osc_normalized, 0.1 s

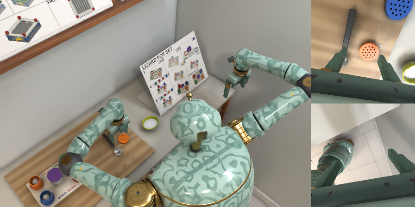R 305 -458 185, -1 0 -100, 0 -100 0, 110. L 483 111 62, 0 0 -100, 16 -99 0, 71. Base. Camera -231 405 1199, 52 -37 -77, -58 -81 0

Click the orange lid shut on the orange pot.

[0.000, 0.000, 0.000, 0.000, 0.000, 0.000, -1.00, -0.004, -0.032, -0.008, 0.000, 0.000, 0.000, -0.28, 0.000, 0.000, 0.000]
